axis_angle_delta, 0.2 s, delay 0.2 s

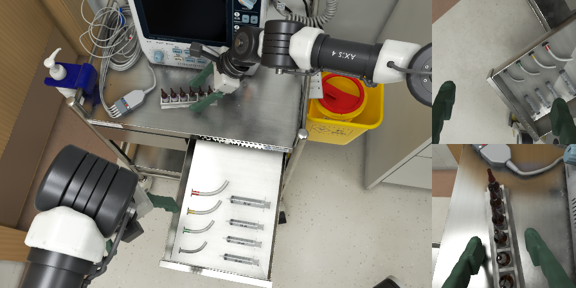R 866 34 778, 32 49 -81, 84 -55 0, 56. L 618 305 925, 0 0 -100, 0 -100 0, 124. Camera 420 206 1630, 33 -15 -93, -57 -82 -7

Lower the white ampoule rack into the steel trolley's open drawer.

right position: 0.0 0.0 0.0; rotation: -0.37 -0.90 -0.23 0.1; gripper: 2.2
left position: 0.0 0.0 0.0
